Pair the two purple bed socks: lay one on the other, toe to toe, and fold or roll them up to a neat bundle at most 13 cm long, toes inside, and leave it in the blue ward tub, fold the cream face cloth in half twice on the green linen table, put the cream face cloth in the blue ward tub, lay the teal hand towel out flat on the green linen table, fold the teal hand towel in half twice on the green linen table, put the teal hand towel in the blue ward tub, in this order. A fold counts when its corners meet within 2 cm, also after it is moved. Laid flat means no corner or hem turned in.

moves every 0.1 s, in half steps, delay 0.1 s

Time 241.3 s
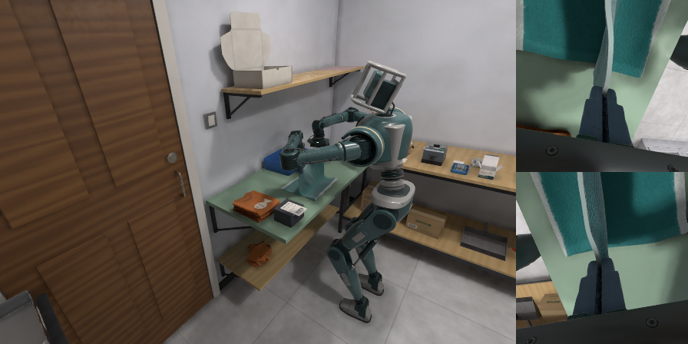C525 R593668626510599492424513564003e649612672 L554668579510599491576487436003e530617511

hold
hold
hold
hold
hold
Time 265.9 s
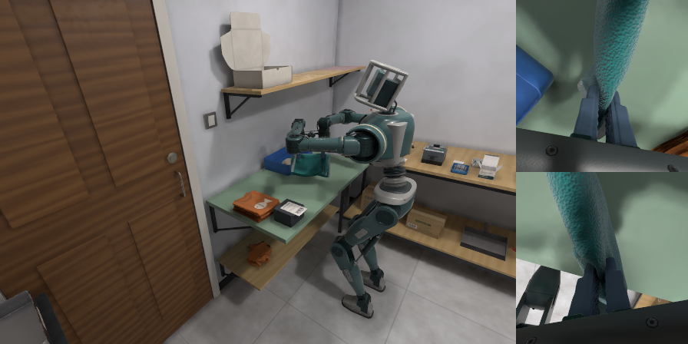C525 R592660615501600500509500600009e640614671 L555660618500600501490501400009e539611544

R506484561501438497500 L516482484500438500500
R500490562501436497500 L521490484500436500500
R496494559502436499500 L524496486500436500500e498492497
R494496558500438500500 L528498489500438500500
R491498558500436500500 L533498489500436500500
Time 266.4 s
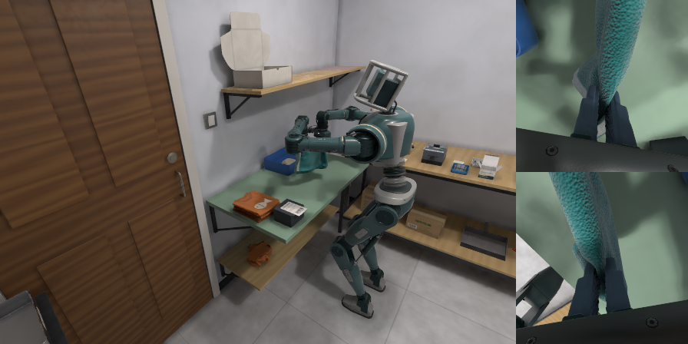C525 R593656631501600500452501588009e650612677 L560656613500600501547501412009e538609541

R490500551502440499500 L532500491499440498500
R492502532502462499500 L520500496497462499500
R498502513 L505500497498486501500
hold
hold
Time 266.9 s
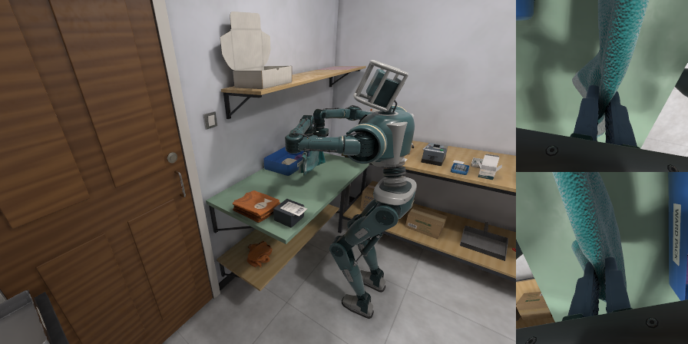C525 R590656642501600499422501562009e654612679 L567655612500600500578500437009e538609542

hold
hold
hold
hold
hold
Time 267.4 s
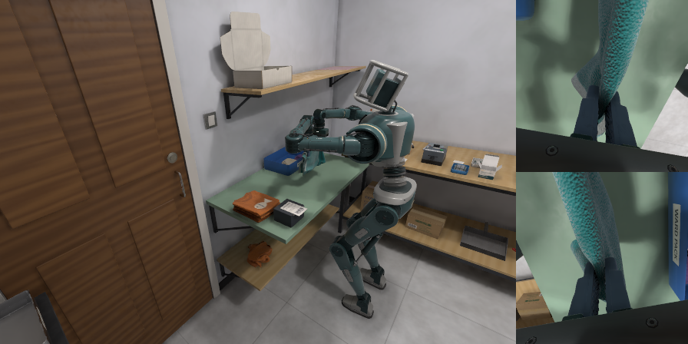C525 R590656641501600500422501562009e654612679 L567655612500600501578500437009e538609542

B501496500
B501489499
B502481499
B503475498
B504471498
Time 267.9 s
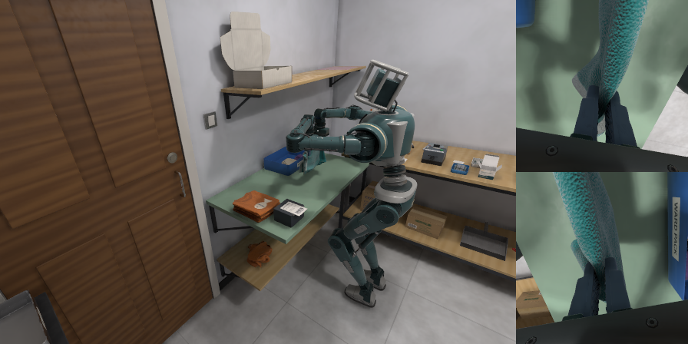C525 R592656644501600500422501562009e657612683 L569655615500600501578500437009e541609546

B504469498
B504469498
B503472498
B503478499
B502484499
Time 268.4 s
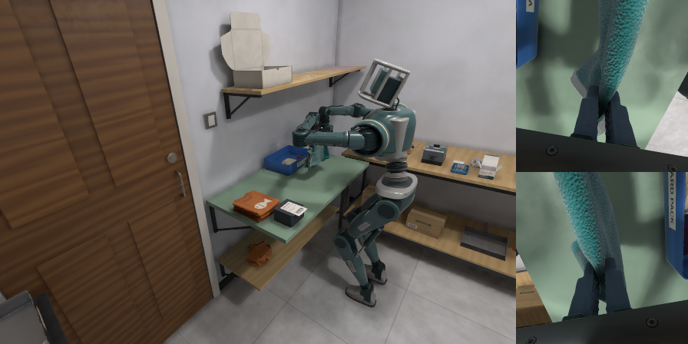C525 R603656660501600499422501563009e667612697 L579655631500600501577500437009e550609561

B501491499
hold
hold
hold
hold
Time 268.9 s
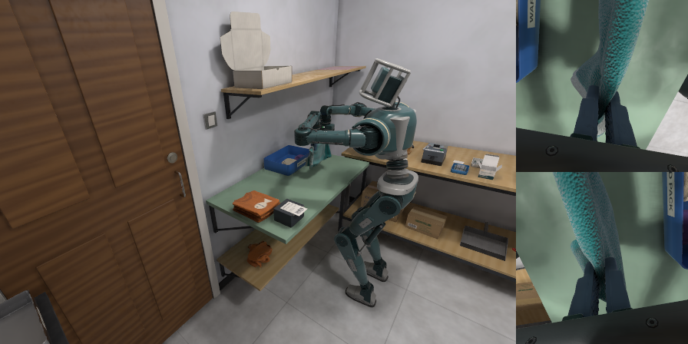C525 R605656664501600499422501563009e670612701 L582655635500600501577500436009e552609565

hold
hold
hold
R500500500500500500500 L500500500500500500500
hold
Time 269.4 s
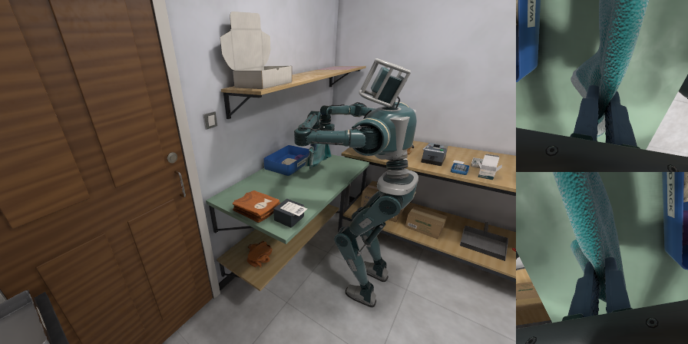C525 R605656664501600500422501563009e670612701 L582655635500600501577500436009e552609565

hold
hold
hold
hold
R469512526516500516500 L464512527514500517500
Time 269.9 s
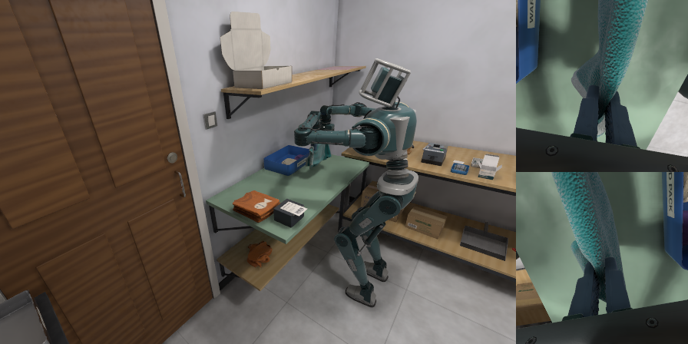C525 R605655664501600499423501563009e670612701 L582655635500600501577500436009e552609565

R436522554530500534500 L432524554527500533500
R425526562533500539500 L421528564531500540500
R428526563533502539500 L423528563531500540500
R432530558533502539500 L428532560530502538500
R436534554530500534500 L433536556527502536500e502518503
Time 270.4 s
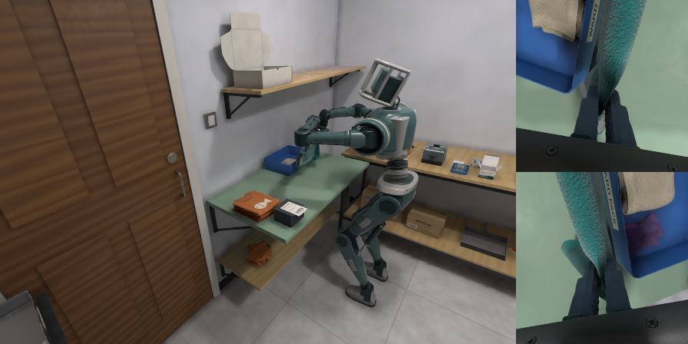C525 R590661676475595521427467560009e670614701 L567661647475594522573533440009e552611566

R440542552525500529500 L437542551524502530500e504522507
R444546547521500525500 L441546546520502523500e506526510
R450546542514500517500 L447548541514500517500
R455546539509500511500 L452548538509500511500
R459548537503500505500e479516487 L455548534
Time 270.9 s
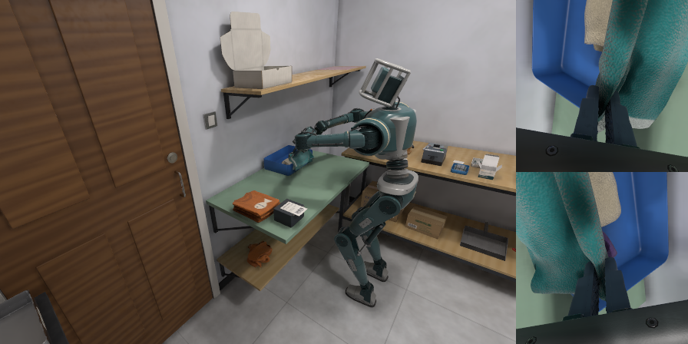C525 R574673690454580539438440551009e668622699 L551673661454580539562560449009e554618568

R460546536499502498500 L457548533498500501500
R463540532497502495500 L459546530494500497500
R465538531493500492500 L461542529492502493500
R465534531493500492500 L463540528492502493500
R468530529494502494500 L463536528493500495500
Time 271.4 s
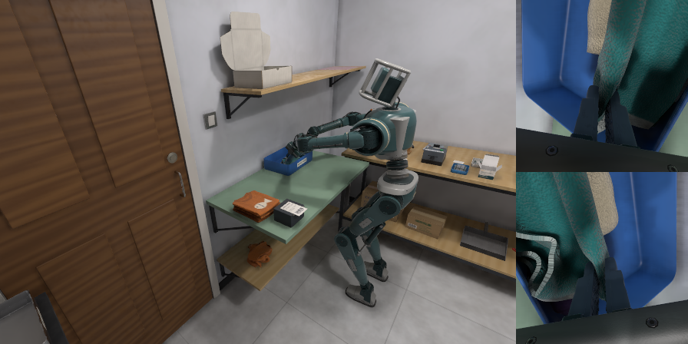C525 R563684699456582537437442552009e660626693 L540685670456582537563557448009e558624576

R469528526494502494500 L463532525494500494500
R469528526494500494500 L465532524494500494500
R467528527497500495500 L465532524494500497500
R472524527498502497500 L469528522495500498500
R484514516 L479518512
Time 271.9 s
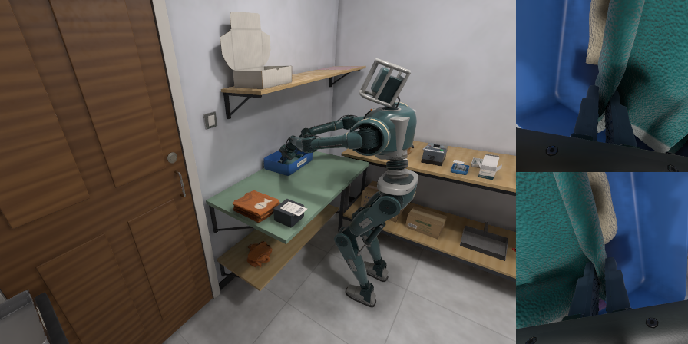C525 R554692706461586532434449555009e649629684 L531694678461586533566551445009e567628588

hold
R501502502 L496504497
hold
hold
hold
R501502502499500498540 L495504496497500499540
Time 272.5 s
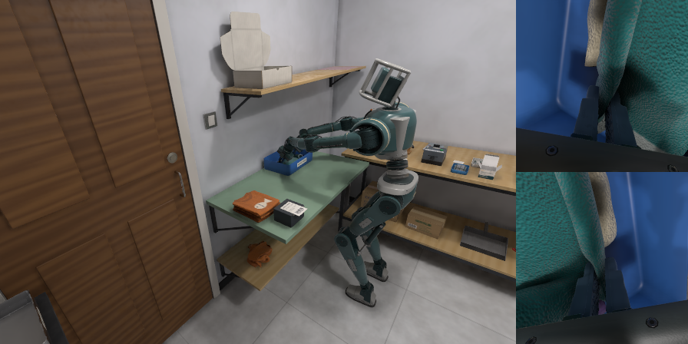C525 R552694708461586532434450555009e646630680 L529696680462586533567550445009e570630592

R501502502499500498540 L495504496497500499540
R500502500500502500537 L496504497498502501534
R499502498 L500502500
hold
hold
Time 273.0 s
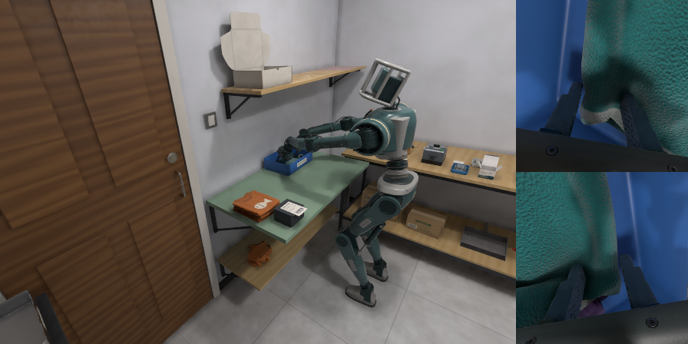C525 R552694708461587532434450556044e646630680 L528696680462587532566550444047e570630592

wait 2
R500500500 L500502500
R497482502 L497484502
R492460507 L494460506
R494440506 L496440505
R502430499 L502432499e478460489
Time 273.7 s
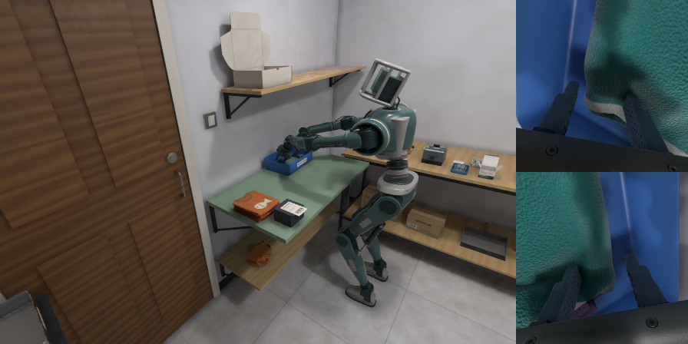C525 R552691708462587532434450556050e646628680 L528693680462587532566550444050e569628592

R520432487493502492500 L513436482493498492500
R541440475483504482500 L525448463483494482500
R560454464474506473500e512462521 L534468447472492474500
R572468458467508466500 L544486435464490468500
R580476455464510460500 L545492429462490464500
